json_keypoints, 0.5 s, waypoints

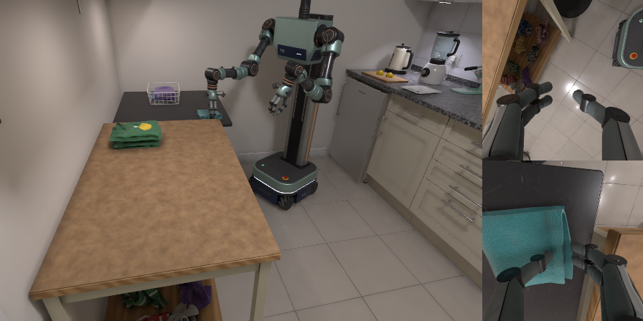R 632 -158 2, 9 7 -99, 39 92 10, 28, tips 0 -23 146, 12 22 147, -12 22 147. L 519 255 117, 27 -14 -95, -96 0 -27, 31, tips 0 24 145, 12 -24 146, -12 -23 146. Base. Camera 1629 1168 632, -60 -62 -50, -74 67 5
{"right": {"points": [621.0, -166.7, 121.4, 622.3, -180.4, -0.2, 641.2, -136.3, 4.6], "thumb": [0.0, -23.1, 145.5], "index": [11.5, 22.3, 146.8], "middle": [-11.5, 22.2, 146.6]}, "left": {"points": [487.0, 271.6, 231.1, 495.0, 255.1, 109.9, 543.7, 255.2, 123.7], "thumb": [0.0, 24.3, 145.4], "index": [11.5, -23.6, 146.5], "middle": [-11.5, -23.2, 146.4]}, "base": [0.0, 0.0, 0.000]}

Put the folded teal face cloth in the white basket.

{"right": {"points": [623.6, -167.1, 139.2, 627.0, -169.9, 16.9, 645.7, -126.5, 25.9], "thumb": [0.0, -23.1, 145.6], "index": [11.5, 22.5, 146.5], "middle": [-11.5, 22.1, 146.7]}, "left": {"points": [486.9, 271.7, 231.2, 495.1, 255.2, 109.9, 543.5, 255.2, 123.7], "thumb": [0.0, 24.6, 145.4], "index": [11.5, -24.0, 146.6], "middle": [-11.5, -23.1, 146.3]}}
